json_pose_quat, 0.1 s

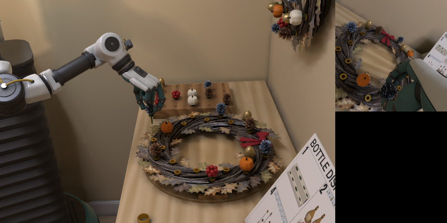R 439 -497 148, 0 0 -100, 77 -64 1, 29, tips 15 25 124, 24 69 125, 6 68 125, -10 43 56, -22 42 51. Base. Camera 91 -1549 721, 32 82 -47, 92 -39 -6
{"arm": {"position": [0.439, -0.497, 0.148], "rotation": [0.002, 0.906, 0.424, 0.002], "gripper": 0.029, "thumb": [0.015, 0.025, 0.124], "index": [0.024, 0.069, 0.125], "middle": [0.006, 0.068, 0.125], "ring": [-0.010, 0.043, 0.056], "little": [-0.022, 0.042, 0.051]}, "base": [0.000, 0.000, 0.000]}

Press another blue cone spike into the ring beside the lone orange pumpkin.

{"arm": {"gripper": 0.014, "thumb": [0.017, 0.041, 0.120], "index": [0.023, 0.060, 0.124], "middle": [0.006, 0.059, 0.122]}}
